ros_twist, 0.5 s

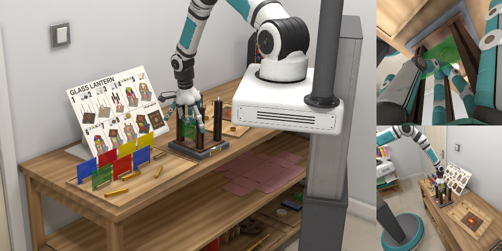R 422 -425 129, -10 -9 -99, -47 -87 13, 0, tips 0 -6 144, 100 -32 140, 6 7 147, -5 7 147, -89 -29 145. Base. Camera -44 1577 988, 21 -90 -39, -97 -24 1

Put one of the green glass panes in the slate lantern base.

twist: {linear: {x: -0.002, y: 0.001, z: -0.034}, angular: {x: 0.00, y: 0.00, z: 0.00}}
gripper: {position: 0.002}
thumb: {thumb_x: -0.004, thumb_y: -0.058, thumb_z: 0.048}
index: {index_x: 0.000, index_y: 0.000, index_z: 0.000}
middle: {middle_x: 0.036, middle_y: 0.046, middle_z: 0.044}
ring: {ring_x: -0.038, ring_y: 0.058, ring_z: 0.056}
little: {little_x: 0.000, little_y: 0.000, little_z: 0.000}
cmd_vel: {linear: {x: 0.000, y: 0.000}, angular: {z: 0.000}}
